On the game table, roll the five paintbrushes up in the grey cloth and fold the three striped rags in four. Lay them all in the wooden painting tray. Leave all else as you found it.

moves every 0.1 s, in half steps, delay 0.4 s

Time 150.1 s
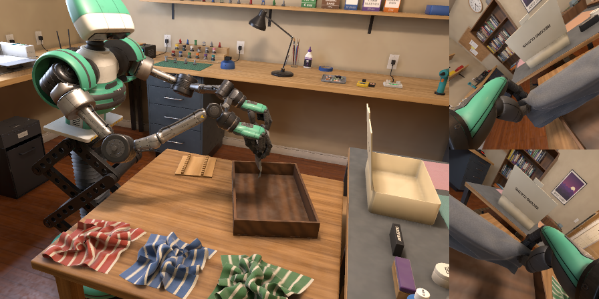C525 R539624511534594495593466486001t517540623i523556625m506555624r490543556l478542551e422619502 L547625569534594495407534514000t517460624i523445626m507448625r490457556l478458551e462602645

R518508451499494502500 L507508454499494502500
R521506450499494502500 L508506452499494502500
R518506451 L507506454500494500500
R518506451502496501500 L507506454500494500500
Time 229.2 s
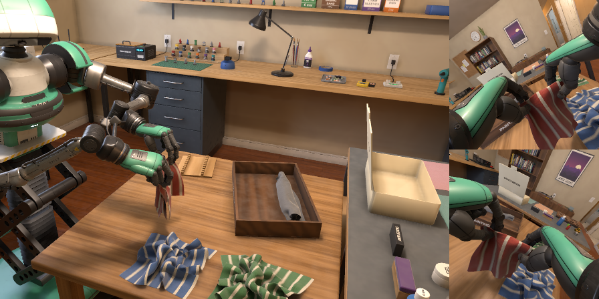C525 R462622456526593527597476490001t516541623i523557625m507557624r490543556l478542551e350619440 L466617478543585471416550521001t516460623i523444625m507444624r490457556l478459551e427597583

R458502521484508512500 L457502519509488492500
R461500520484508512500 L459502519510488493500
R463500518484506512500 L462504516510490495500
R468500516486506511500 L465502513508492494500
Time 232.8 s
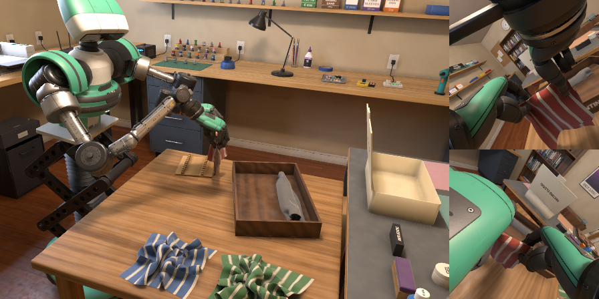C525 R501623524510599504599490500001t516541623i523557625m507557624r490543556l478542551e409620482 L500618548556583500417556500001t516460623i523444625m507444624r490457556l478459551e462598633

hold
hold
hold
hold
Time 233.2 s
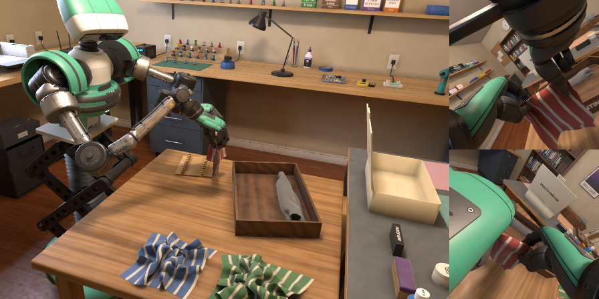C525 R500623524510599504599490500001t516541623i523557625m507557624r490543556l478542551e409620482 L500618548556583500417556500001t516460623i523444625m507444624r490457556l478459551e462598633

hold
hold
hold
hold
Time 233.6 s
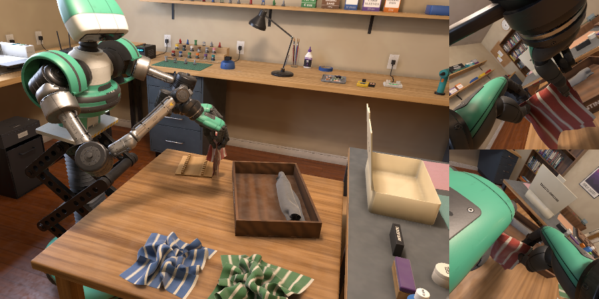C525 R500623524510599504599490500001t516541623i523557625m507557624r490543556l478542551e409620482 L500618548556583500417556500001t516460623i523444625m507444624r490457556l478459551e462598633

hold
hold
hold
hold
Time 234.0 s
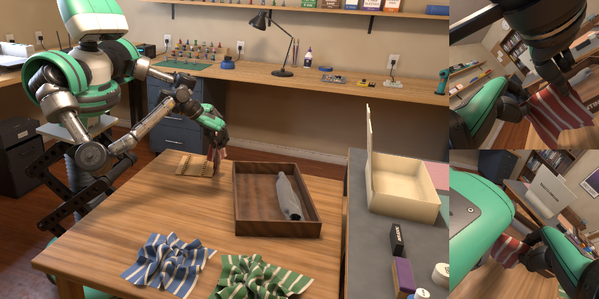C525 R500623524510599504599490500001t516541623i523557625m507557624r490543556l478542551e409620482 L500618548556583500417556500001t516460623i523444625m507444624r490457556l478459551e462598633

hold
hold
hold
hold
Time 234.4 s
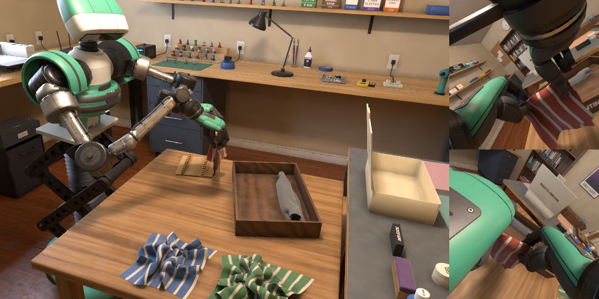C525 R500623524510599504599490500001t516541623i523557625m507557624r490543556l478542551e409620482 L500618548556583500417556500001t516460623i523444625m507444624r490457556l478459551e462598633

hold
hold
hold
hold
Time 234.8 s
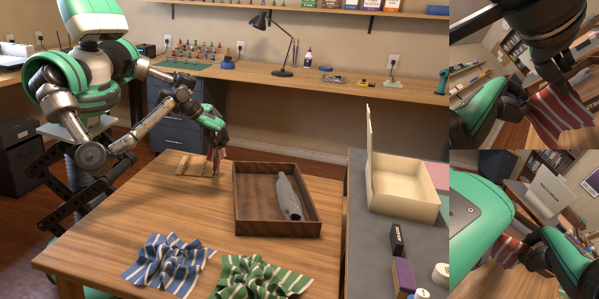C525 R500623524510599504599490500001t516541623i523557625m507557624r490543556l478542551e409620482 L500618548556583500417556500001t516460623i523444625m507444624r490457556l478459551e462598633

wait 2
R500498500
L500498500
Re506508500 Le504506499
hold
Re509512498 Le507512498
R500494500 L500494500
Re511514499 Le507514498
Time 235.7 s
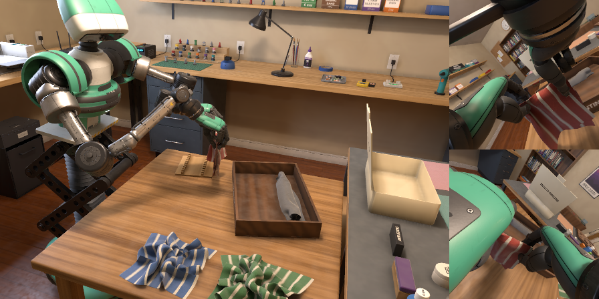C525 R500623524510599504599490500001t516541623i523557625m507557624r490543556l478542551e409619482 L500618548556583500417556500001t516460623i523444625m507444624r490457556l478459551e462598633

Re513514500 Le509514496
Re515518498 Le509518496
Re515514498 Le509514496
Re515514498 Le509514496
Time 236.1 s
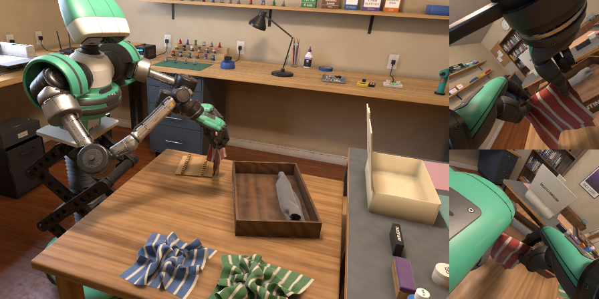C525 R500623524510599504599490500001t516541623i523557625m507557624r490543556l478542551e410622482 L500618548555583500417555500001t516460623i523444625m507444624r490457556l478459551e463600633

Re515516500 Le510516495
Re516516501 Le510516495
Re517516499 Le510518495
Re517516499 Le512518493
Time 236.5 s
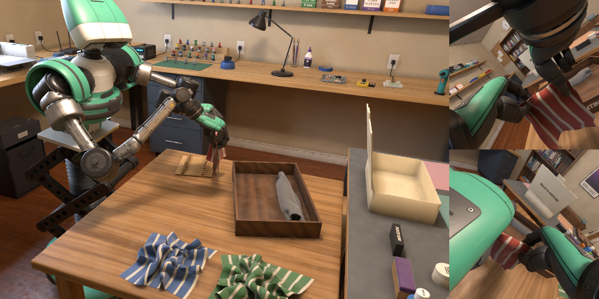C525 R500623524510599504599490500001t516541623i523557625m507557624r490543556l478542551e413625482 L500618548556583500417556500001t516460623i523444625m507444624r490457556l478459551e465603632

Re519518499 Le512518493
Re519518499 Le512518493
R500498500e521516500 Le512520493
Re521516500 Le512518493
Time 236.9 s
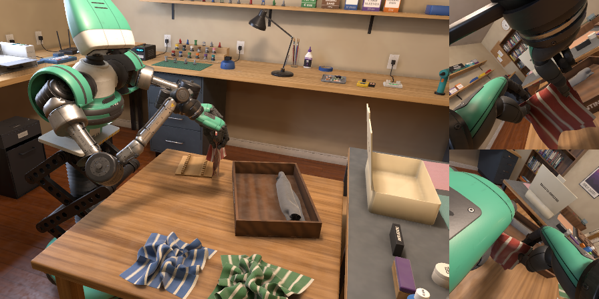C525 R500623524510599504599490500001t516541623i523557625m507557624r490543556l478542551e416628481 L500618548556583500417556500001t516460623i523444625m507444624r490457556l478459551e467607631

Re520516502 Le512518493
Re518516501 Le510518493
Re518516501 Le511518491
Re519514499 Le511518491
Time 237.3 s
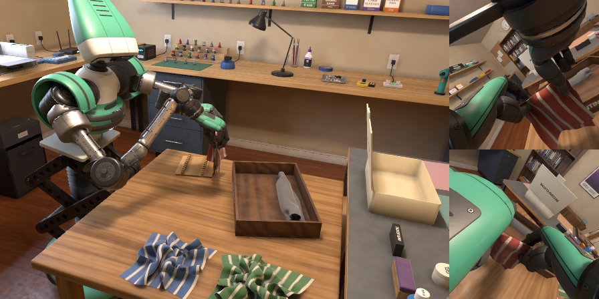C525 R500623524510599504599490500001t516541623i523557625m507557624r490543556l478542551e420632481 L500618548555583500417555500001t516460623i523444625m507444624r490457556l478459551e469611630

Re519514499 Le516494496
Re516512501 Le522460504
Re516512501 Le519454506
L499500502e515464506
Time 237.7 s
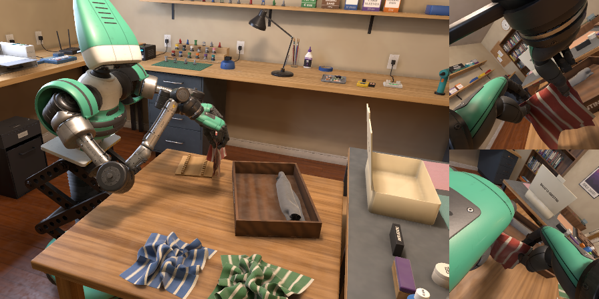C525 R500623524510599504599490500001t516541623i523557625m507557624r490543556l478542551e424635481 L500618548555583500417555500001t516460623i523444625m507444624r490457556l478459551e472614628

R500500500 Le512476503
hold
Re510508501 Le506486500
hold
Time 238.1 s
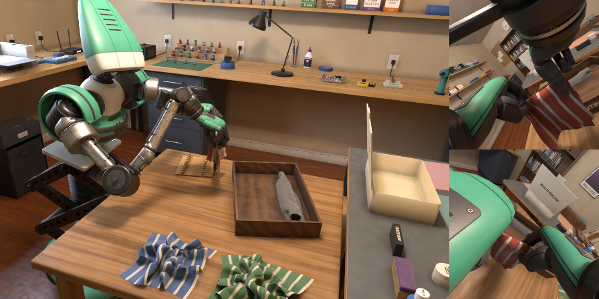C525 R500623524510599504599490500001t516541623i523557625m507557624r490543556l478542551e428638481 L500618548556583499417556500001t516460623i523444625m507444624r490457556l478459551e475609628

hold
R500500500e506504500 L500498500e502490501
hold
hold
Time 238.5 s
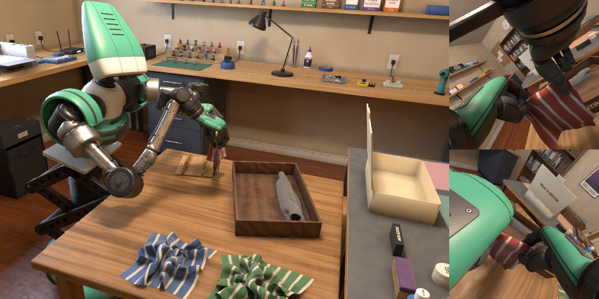C525 R501623524511599504599489500001t516541623i523557625m507557624r490543556l478542551e430640482 L500618548556583499417556500001t516460623i523444625m507444624r490457556l478459551e477605629

L500498500
hold
hold
hold
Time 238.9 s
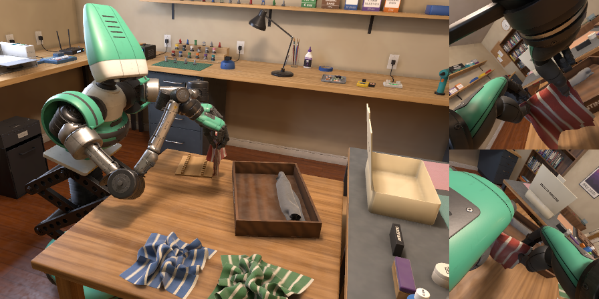C525 R500623524510599504599490500001t516541623i523557625m507557624r490543556l478542551e432641482 L500618548556583499417556500001t516460623i523444625m507444624r490457556l478459551e478604629

hold
hold
hold
hold
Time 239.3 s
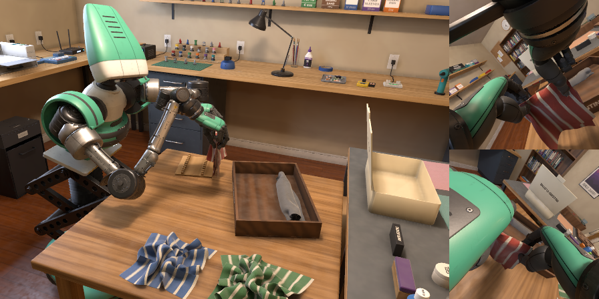C525 R500623524510599504599490500001t516541623i523557625m507557624r490543556l478542551e432641482 L500618548556583499417556500001t516460623i523444625m507444624r490457556l478459551e478604629

hold
hold
hold
hold
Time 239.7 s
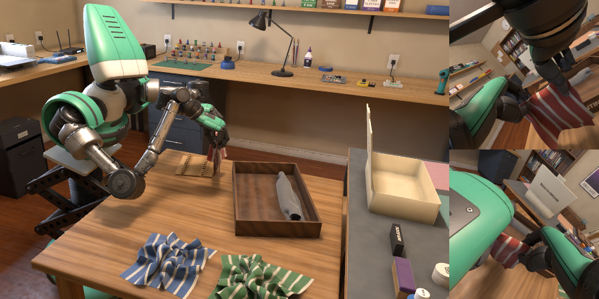C525 R500623524510599504599490500001t516541623i523557625m507557624r490543556l478542551e432641482 L500618548556583499417556500001t516460623i523444625m507444624r490457556l478459551e478604629

hold
hold
hold
hold
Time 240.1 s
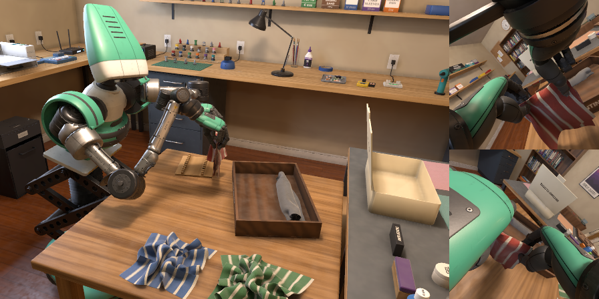C525 R500623524510599504599490500001t516541623i523557625m507557624r490543556l478542551e432641482 L500618548556583499417556500001t516460623i523444625m507444624r490457556l478459551e478604629

hold
hold
hold
hold
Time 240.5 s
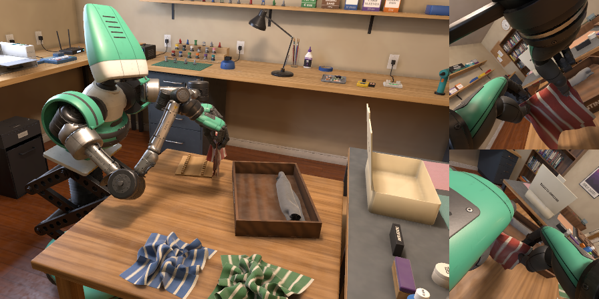C525 R500623524510599504599490500001t516541623i523557625m507557624r490543556l478542551e432641482 L500618548556583499417556500001t516460623i523444625m507444624r490457556l478459551e478604629

hold
hold
hold
hold
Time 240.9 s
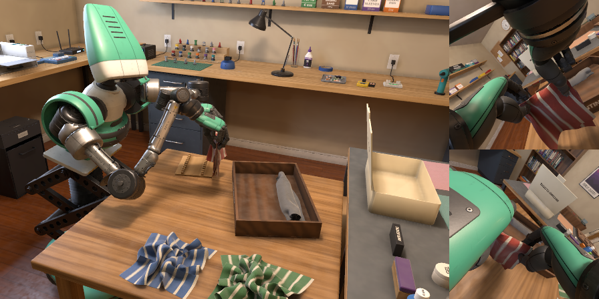C525 R500623524510599504599490500001t516541623i523557625m507557624r490543556l478542551e432641482 L500618548556583499417556500001t516460623i523444625m507444624r490457556l478459551e478604629

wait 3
R504508495 L504508495
R508516488 L507520490
R511524482 L511526484
R513526483 L511526482
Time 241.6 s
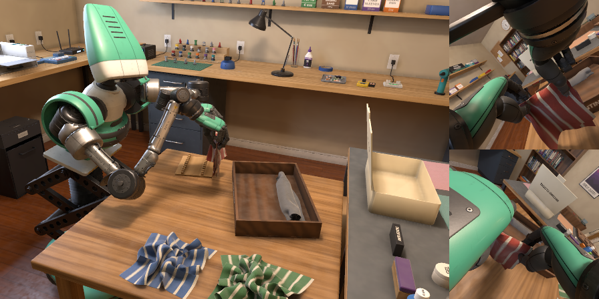C525 R500623524510599504599490500001t516541623i523557625m507557624r490543556l478542551e432641482 L500618548556583499417556500001t516460623i523444625m507444624r490457556l478459551e478604629

R513526483 L511528482
R513526483 L513528483501500498500
R515526486 L517526486
R518526487 L518524487
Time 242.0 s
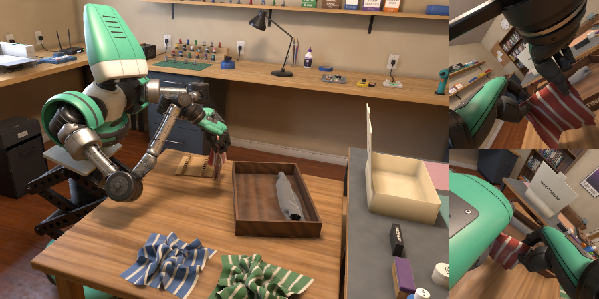C525 R502627521510599504599490500001t516541623i523557625m507557624r490543556l478542551e430642481 L502622545556583499417556500001t516460623i523444625m507444624r490457556l478459551e478606628

R524522490 L522522490
R528520491 L525520493e501502498
R528516496 L530518496e499500502
R528514498 L532514497500500500500e499502504
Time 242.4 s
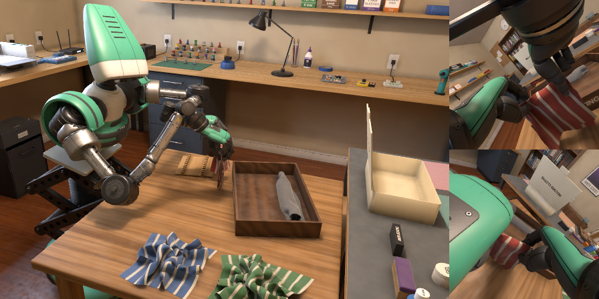C525 R505633518510599504599490500001t516541623i523557625m507557624r490543556l478542551e427645479 L505628542556583500417556500001t516460623i523444625m507444624r490457556l478459551e478608625

R525512499 L532512499e499504504
R525512499 L532514499e499504502
R528512498 L532514497
R528512498 L532514497
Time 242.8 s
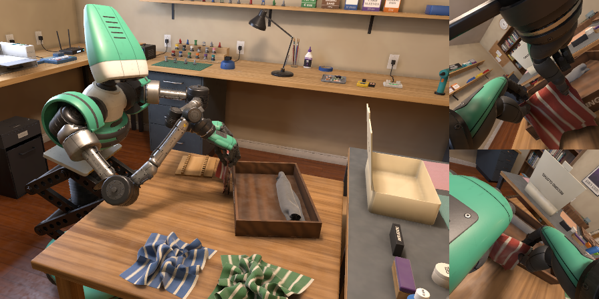C525 R511637517510599504600490500001t516541623i523557625m507557624r490543556l478542551e427645480 L511632541556583500417556500001t516460623i523444625m507444624r490457556l478459551e478609625

R528516498 L530516498
R530516498 L530516498
R530518498502500499500 L530516498
R528518498504500499500 L529518500499500502500
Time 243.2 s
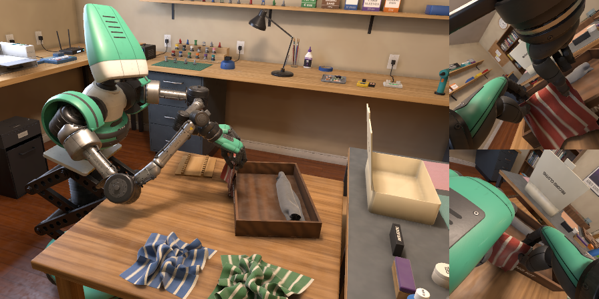C525 R517640516510599504600490500001t516541623i523557625m507557624r490543556l478542551e428645481 L518635540556583500417556500001t516460623i523444625m507444624r490457556l478459551e478610625

R525518499504500499500 L529518500
R521516500 L529518500
R518514501502500499500 L527520500e501502498
R519514499504500499500 L527522500
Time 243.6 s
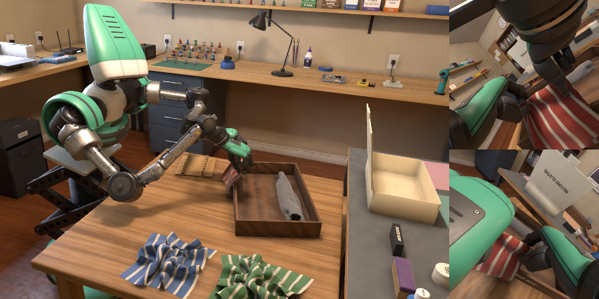C525 R523643516510599504599490500001t516541623i523557625m507557624r490543556l478542551e430644483 L524639540556583500417556500001t516460623i523444625m507444624r490457556l478459551e477612626

R523518498506498500500 L527520500499500502500
R525520499507498498500 L527520500498502501500
R525520499509498498500 L527520500
R525522499509498496500 L527522502496504501500
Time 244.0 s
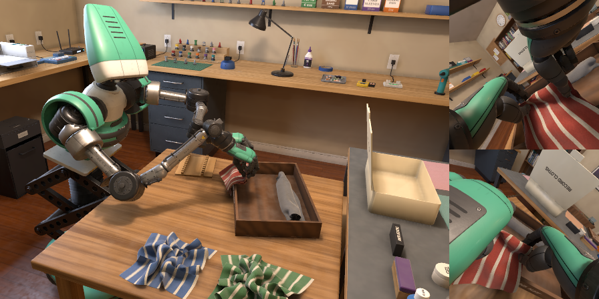C525 R528647516510599507599490500001t516541623i523557625m507557624r490543556l478542551e431644485 L531643540555583500417555500001t516460623i523444625m507444624r490457556l478459551e477613625

R526520497511496497500 L527522502495506503500
R523520498511496497500 L526522503493506502500
R521516498511496497500 L525522501494506500500
R519514499509498496500 L525520501494506500500e498504508
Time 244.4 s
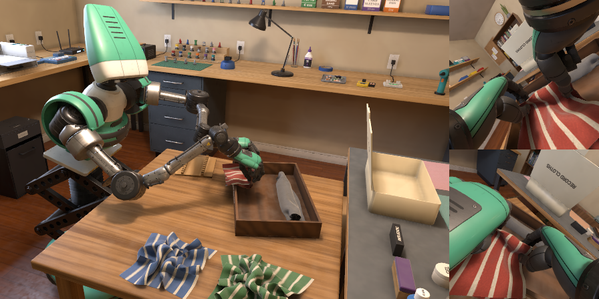C525 R533651516510599512599490501001t516541623i523557625m507557624r490543556l478542551e432645486 L536648540554584499416554500001t516460623i523444625m507444624r490457556l478459551e477615625

R515512498507498496500 L520516502496506501500
R511508499505498497500 L514512502496504501500
L506508502
R502500499
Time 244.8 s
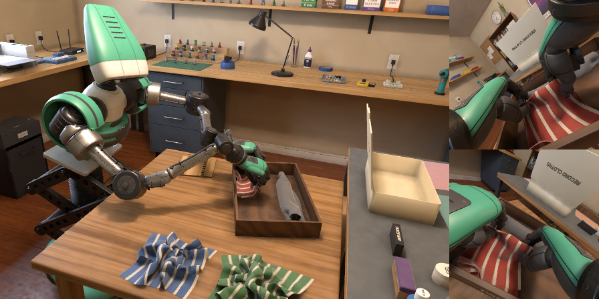C525 R538655516511597520599488503001t516541623i523557625m507557624r490543556l478542551e433645488 L541652540553584494415553501001t516460623i523444625m507444624r490457556l478459551e477618627

L500498500
hold
hold
R506502500505498497500 L506504500500502500500
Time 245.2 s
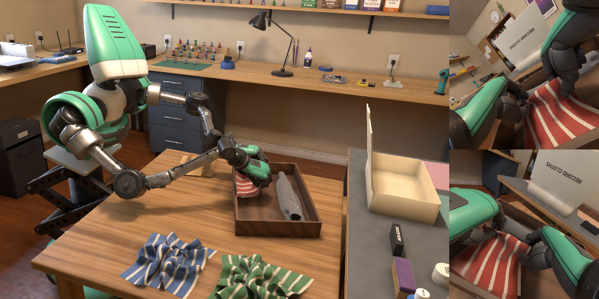C525 R540657516513596524599486504001t516541623i523557625m507557624r490543556l478542551e433645489 L545656540552585490415553503001t516460623i523444625m507444624r490457556l478459551e476618628

R511508499507496496500 L515510500498504501500
R515510500508496494500 L518514501498504501500
R515510500508496494500 L518514501498504501500
R515510500508496494500 L518514501
R515510498508498494500e502496494 L516514501498504501500
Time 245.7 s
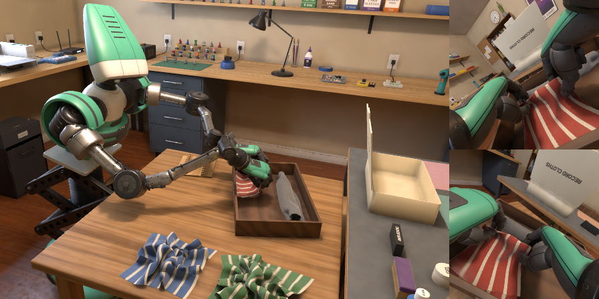C525 R541657516513596525599485504001t516541623i523557625m507557624r490543556l478542551e433645489 L545656540552584489415553503001t516460623i523444625m507444624r490457556l478459551e476618628

R513510498506498493500e501494490 L516514501498504501500
R511508497506498495500e500494492 L514512502
R506504500505498497500e501496496 L508506500
hold
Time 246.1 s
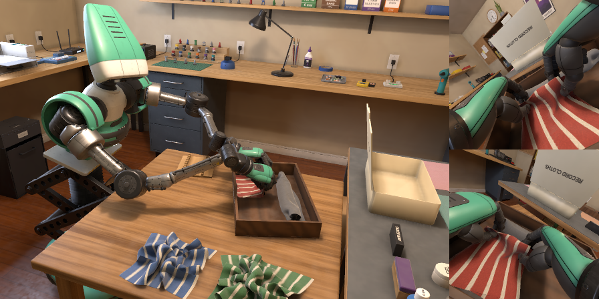C525 R544660516516594531598481506001t516541623i523557625m507557624r490543556l478542551e433645490 L549659540551585487415552504001t516460623i523444625m507444624r490457556l478459551e476620628

hold
hold
R504498499501500498500t501510496i499494498m499496498 L504496501500502500500t501489496i499506498m499505498r500500501
R509496498501498496500t500497500i500503500m499505500r500500503l501499503 L508494500498502499500t500502500i500496500m499495500r500501502l500501501
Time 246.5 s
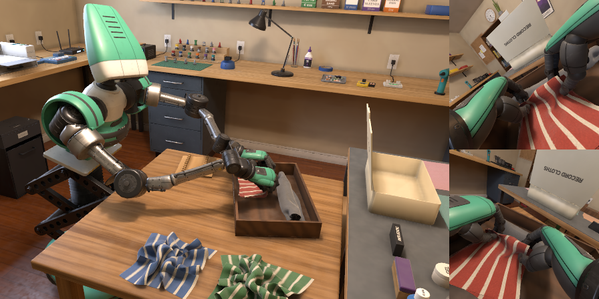C525 R547661516518592535597478507001t516541623i523558625m507556624r490543556l478542551e434644489 L552661540550585485414551505001t516460623i523444625m507444624r490457556l478459551e476621628

R511494499501498496500t499483501i501514500m500515501r501497505l501497505 L510494501t499516502i500485501m500485501r500501505l501502506
R511494499501500496500t499478502i501517500m500518501r500498505l500498504 L508494500t499521502i500483501m500482501r500502505l501502507
R513494500502500494500t499481501 L508494500499502502500t500518501i500485500m500486501
R513492500i500506500r500500502l500500502 L508494500t500509500r500500502l500500504
R511494499501498496500r500500502 L508494500498502499500r500500502l500500502
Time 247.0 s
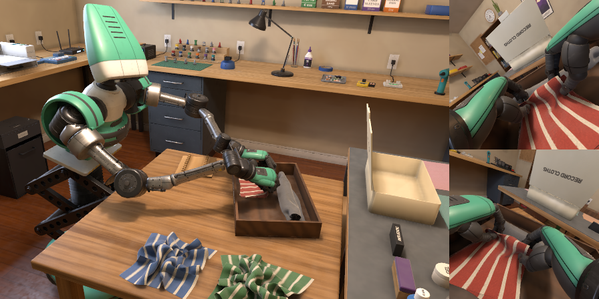C525 R548661516519591536597477507002t516541623i523558625m506558624r490543557l478541552e434643489 L553661540550585484415552506002t516460623i523444625m506443624r490457557l478459551e476621628

R511494499501498496500r500500502l501500502 L509494498r500500502
R511496497501500496500r500500502l501500502 L508494500r500500502
R511494497502500494500r500500502 L508494500r500500502
R511494499r500500502 L510494501498502499500e502490499
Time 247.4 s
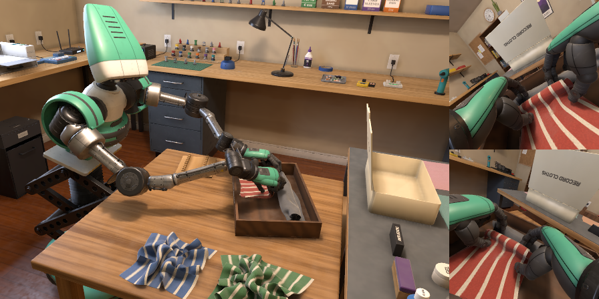C525 R551660516522590537596474507041t515519624i524575625m506575625r490540562l478539556e435642490 L555660540549585483414551506040t515480624i523426625m506425625r490459562l479461558e476620628

R511494499501498496500l500500501 L510494501r500501501
R511494499501498496500 L508494500r500501501
R511496499502500494500 L508494500
R511494497502500494500 L508494500
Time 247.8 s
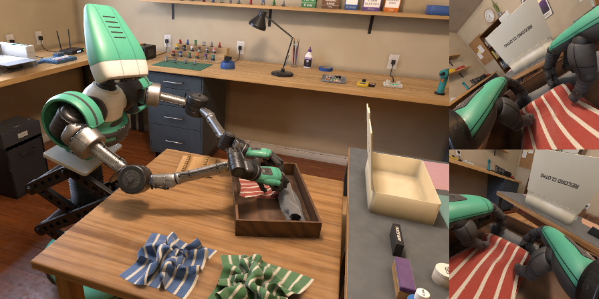C525 R553659515524589538595471508042t515518624i524575625m506575625r490540564l479539559e436641491 L556659540550585482415552507042t515482624i524425625m506425625r490459564l479461560e476620628

R509494496 L508494500498502499500
R506496500501500498500
hold
hold
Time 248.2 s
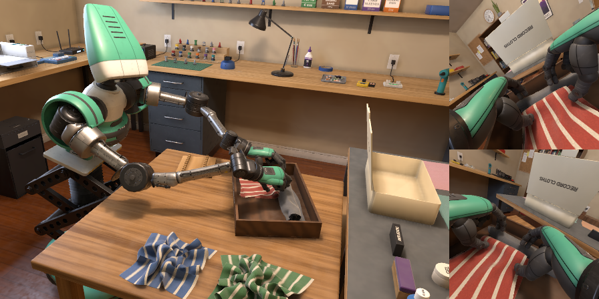C525 R555658515526588539594468509042t515518624i524575625m506575625r490540566l479539560e438639492 L558658540550585481415552507042t515482624i524425625m506425625r490460566l479461560e476618627

R498498499
hold
Rt500497500i500504500m500504500 L499496502t500503500i500497500m500497500
R500490500t500495500i500505500m500505500 L499490502499500502500t500505500i500495500m500495500
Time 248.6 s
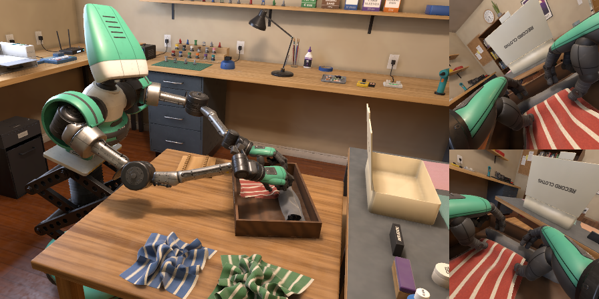C525 R557657515528587540594466508042t515518624i524575625m506575625r490540566l479539560e439638493 L560657540550584480415552507042t515482624i524425625m506425625r490460566l479461560e476618627

R498480499499500502500 L498478499
R497464497 L496466499501500502500
R493456494497500503500 L492456500501500504500
R489448488496502505500 L484448499503502505500
R480448484494502507500 L474444497504504507500e504466509
R469454476492504506500 L464448494505504510500e504464509
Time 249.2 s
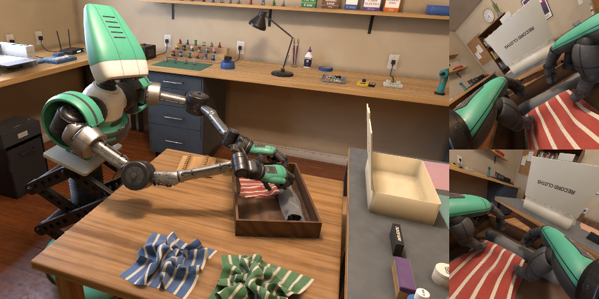C525 R557655515528587540594466508051t515514624i524579625m506580625r490540566l479539560e439638492 L560655540549585480414551507050t515486624i524420625m506420625r490460566l479461560e477617628

R461458470492504506500 L459452492505506510500
R456466466491506508500 L457464492505506510500
R456468464491506508500 L460466493505506510500
R454472466490504507500 L460472493506506508500
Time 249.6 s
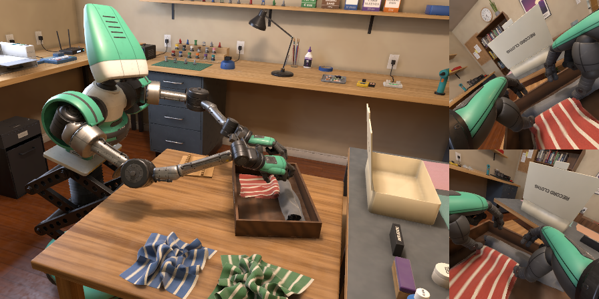C525 R555647513526589538595469508052t515513624i524580625m506580625r490540566l479539560e439635490 L557647540546586481413549508052t515486624i524420625m506420625r490460566l479461560e477612629

R454472466490504507500 L462472493506506508500
R454470466490506507500 L463474491506506508500
R454470466491506508500 L465472492504506507500
R454470464491504508500 L464472494504506507500e500478500
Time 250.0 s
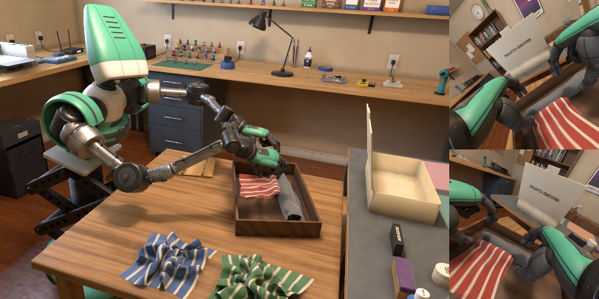C525 R546638505522593530597475506052t515513624i524580625m506580625r490540566l479539560e436635483 L548637538538591482410541514052t515486624i524420625m506420625r490460566l479461560e478607631

R456472464490504507500 L464474494506506508500e498476499
R456472466490506507500 L464474494506506508500
R457472469491506508500 L465474492504504507500
R460476472491504508500 L469478493504504507500
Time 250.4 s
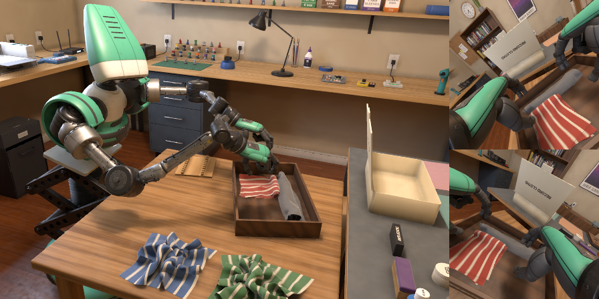C525 R536633498519596523598480504052t515513624i524580625m506580625r490540566l479539560e432635476 L540632536533593484409536520052t515486624i524420625m506420625r490460566l479461560e478604631

R466478473492504506500 L473480494504504507500
R471482477494502507500 L476484495503504505500
R476484481494502505500 L480486496503504505500
R481488486497502503500 L484488497
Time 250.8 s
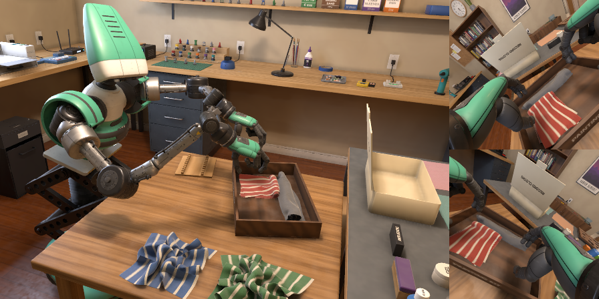C525 R528628491516597516599484501052t515513624i524580625m506580625r490540566l479539560e428633471 L533627535528595486408531524052t515486624i524420625m506420625r490460566l479461560e477600631

R486490490497502503500 L488490499
R491494495
hold
hold
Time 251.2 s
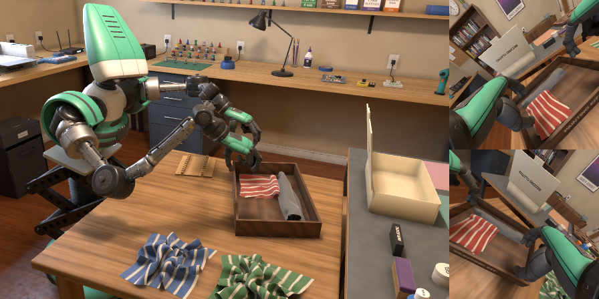C525 R520623485511599510599489499052t515513624i524580625m506580625r490540566l479539560e426630467 L527623534523597488407525528052t515486624i524420625m506420625r490460566l479461560e477598630

hold
R502502501 L500500500
Re495496496 L500502500e498490501
R500502500e488490499 Le495486503
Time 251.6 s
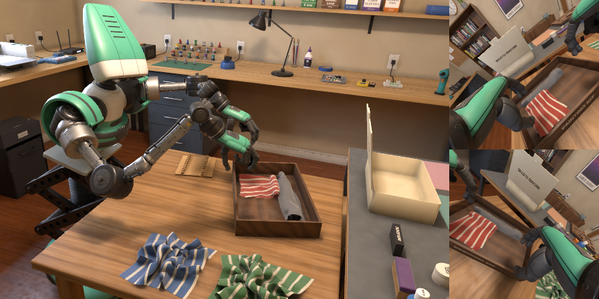C525 R518622483510599509599490499052t515513624i524580625m506580625r490540566l479539560e425630466 L526622534522597488407525528052t515486624i524420625m506420625r490460566l479461560e477597630

Re485484502 Le491482502
Re482480505 Le489480501
R498504501e477476506 L498504501e487476500
Re475472507 L500504500e485472500
Re475470507 L500504500499500502500e484470499
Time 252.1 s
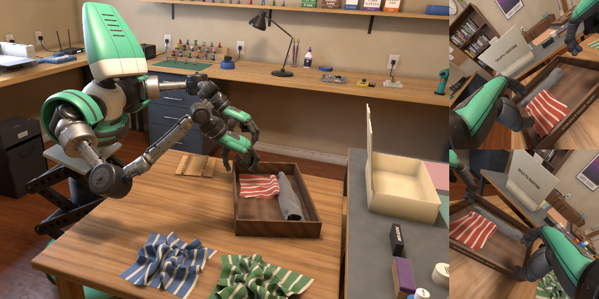C525 R519622483510599509599490499052t515513624i524580625m506580625r490540566l479539560e425629466 L526622533522597488407525528052t515486624i524420625m506420625r490460566l479461560e477596630

Re476468510 Le484470499
Re476466510 L500500500e484468499
Re478466510 Le484468497
Re480466511 Le484470497
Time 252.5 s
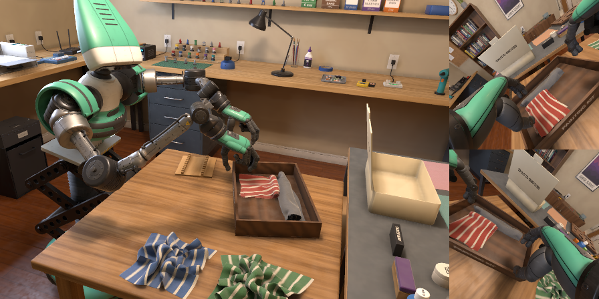C525 R518622483510599509599490499052t515513624i524580625m506580625r490540566l479539560e420624467 L526622533522597488407525528052t515486624i524420625m506420625r490460566l479461560e474591630

R500500500e480466511 Le484472497
Re483468510 L499498502e487472496
Re485474508 Le488478497
R499500502e488480507 L498500499e490482497
